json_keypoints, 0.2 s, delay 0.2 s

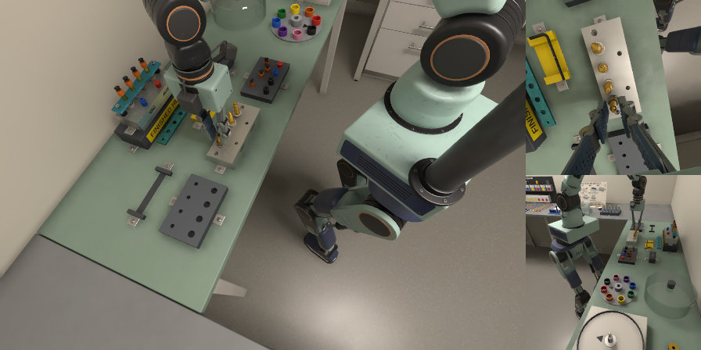R 316 323 943, 1 0 -100, -91 -41 -1, 20. Camera -26 465 1430, 35 -27 -90, -68 -73 -5
{"arm": {"points": [315.0, 322.4, 1062.8, 334.1, 331.3, 942.9, 297.3, 314.6, 942.7]}}

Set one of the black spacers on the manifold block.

{"arm": {"points": [316.1, 318.2, 1087.0, 335.3, 327.1, 967.2, 298.5, 310.3, 966.9]}}
